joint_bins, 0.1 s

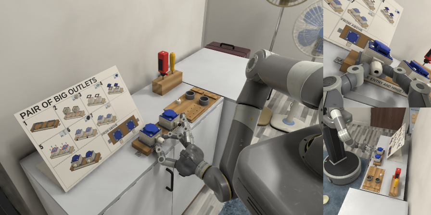R joints 22 100 20 119 -2 -130 67, 513 180 51, 91 42 3, 36 -81 46, 20, tips 0 -25 176, 30 123 158, 0 19 178, -30 123 158. Torso joints 780. Base. Camera -88 411 674, 76 -29 -58, -36 -93 -1

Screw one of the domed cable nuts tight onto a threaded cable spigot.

133 126 130 131 120 141 157 8 128 126 129 128 129 127 128 131 129 128 128 128 128 128 128 128
